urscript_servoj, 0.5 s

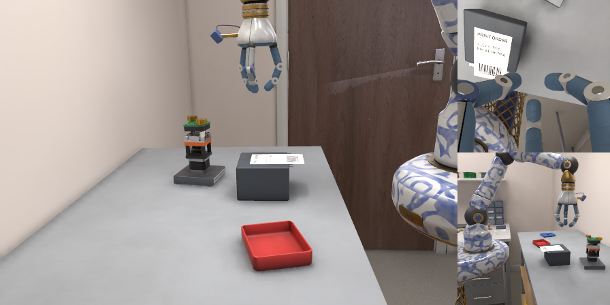R joints 2 24 -51 94 20 72 70, 395 -294 226, -1 1 -100, -60 -80 0, 29, tips 0 -24 146, 19 11 146, -19 11 146. Torso joints 509. Base. Camera 699 593 322, -24 -94 -26, -97 26 -4
servoj([0.0402, 0.4189, -0.8987, 1.6408, 0.3403, 1.2629, 1.2138])
rq_move(203)
set_thumb([0.000, -0.024, 0.146])
set_index([0.019, 0.011, 0.146])
set_middle([-0.019, 0.011, 0.146])
set_torso([0.509])
set_base([0.000, 0.000, 0.0000])

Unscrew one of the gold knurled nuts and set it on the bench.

servoj([0.0771, 0.7303, -0.9744, 1.2837, 0.5948, 1.4255, 2.0482])
rq_move(196)
set_index([0.021, 0.012, 0.146])
set_middle([-0.021, 0.013, 0.146])
set_base([0.000, 0.000, -0.0001])
